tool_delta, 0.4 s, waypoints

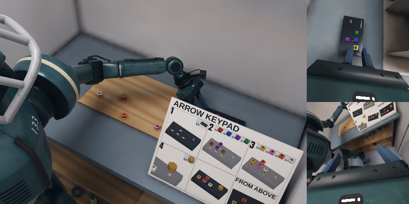R -110 673 141, 20 55 81, 83 35 -43, 110. L 216 974 872, 58 73 -36, -54 1 -84, 24. Base. Camera 1852, 2 73 68, 100 -2 0

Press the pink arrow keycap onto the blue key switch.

R500500500 L474522470464500537500 B500500500
